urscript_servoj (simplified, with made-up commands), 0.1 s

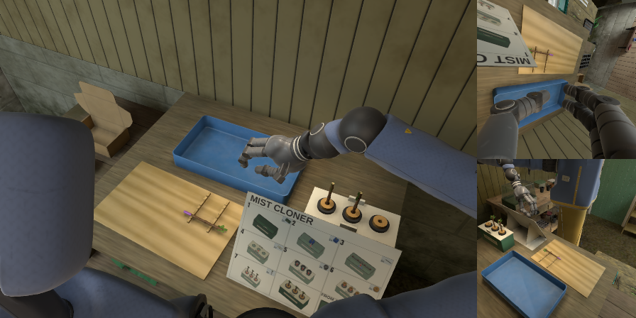R joints 94 69 -84 138 -52 3 84, 606 -150 342, 29 62 -73, 9 74 67, 23, tips 0 -23 177, 15 22 178, -15 22 178. Torso joints 798. Base. Camera -39 -230 1068, 67 13 -74, 18 -98 -1
servoj([1.6354, 1.1995, -1.4692, 2.4011, -0.9132, 0.0471, 1.4688])
rq_move(217)
set_thumb([0.000, -0.023, 0.177])
set_index([0.015, 0.022, 0.178])
set_middle([-0.015, 0.022, 0.178])
set_torso([0.798])
set_base([0.000, 0.000, 0.0000])

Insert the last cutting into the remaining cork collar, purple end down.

servoj([1.6685, 1.1010, -1.5006, 2.4078, -0.9614, -0.0077, 1.3988])
set_thumb([0.000, -0.024, 0.177])
set_torso([0.802])
set_base([0.000, 0.000, -0.0005])
